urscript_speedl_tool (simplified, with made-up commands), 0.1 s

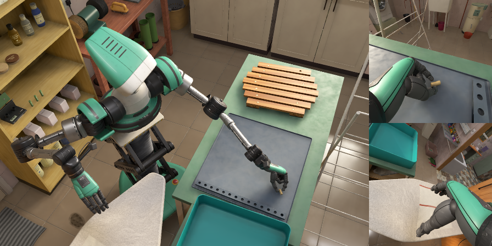R -411 1178 613, 0 100 0, 66 0 -75, 96, tips 15 -12 123, 21 106 124, 4 106 125, -12 107 122, -28 104 102. L 360 1430 759, 10 81 -58, -98 -3 -22, 6, tips 15 -32 125, 16 -62 126, 7 -44 74, -10 -40 66, -21 -39 60. Base. Camera 1449, -5 77 63, 100 6 0

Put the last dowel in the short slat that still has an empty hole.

right: speedl(in_tool([0.000, 0.000, 0.000, 0.00, 0.00, 0.00]), a=5)
right: rq_move(0)
right: set_thumb([0.000, 0.000, 0.000])
right: set_index([0.000, 0.000, 0.000])
right: set_middle([0.000, 0.000, 0.000])
right: set_ring([0.000, 0.000, 0.000])
right: set_little([0.000, 0.000, 0.000])
left: speedl(in_tool([0.000, 0.000, 0.000, 0.00, 0.00, 0.00]), a=5)
left: rq_move(255)
left: set_thumb([-0.004, -0.015, -0.004])
left: set_index([0.005, 0.017, -0.005])
left: set_middle([0.000, 0.000, 0.000])
left: set_ring([0.000, 0.000, 0.000])
left: set_little([0.000, 0.000, 0.000])
set_base([0.000, 0.000, 0.00])
